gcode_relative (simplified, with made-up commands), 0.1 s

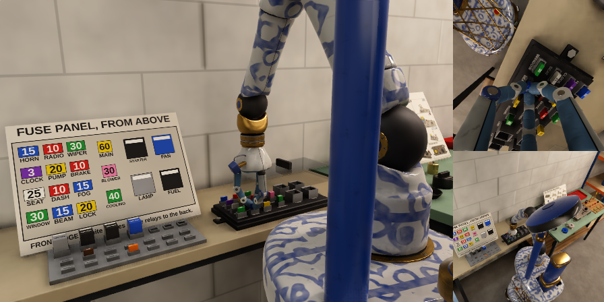R 395 98 49, 0 0 -100, 98 20 0, 1, tips 0 -11 146, 6 5 144, -5 5 145. Base. Camera -384 394 376, 94 -27 -22, -29 -96 -3

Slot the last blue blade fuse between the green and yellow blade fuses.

G91 G1 X0.0 Y0.0 Z-1.1 A0.0 B0.0 C0.0 S1.7
